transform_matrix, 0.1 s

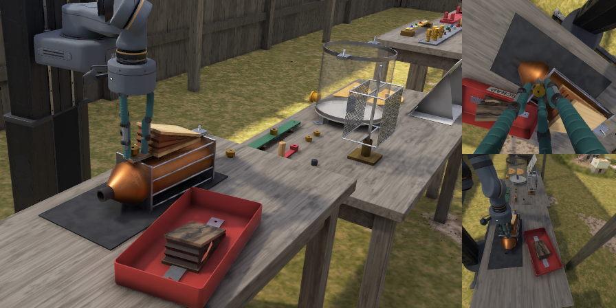R 385 -289 144, 0 0 -100, -91 42 0, 36. Base. Camera 994 -1246 638, -33 85 -40, 92 39 6
matrix: -0.425 -0.905 0.001 0.385 -0.905 0.425 0.001 -0.289 -0.001 -0.001 -1.000 0.144; gripper: 0.036
base: 0.000 0.000 0.000

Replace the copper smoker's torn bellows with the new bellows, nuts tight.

matrix: -0.418 -0.908 0.001 0.385 -0.908 0.418 0.002 -0.289 -0.002 -0.001 -1.000 0.144
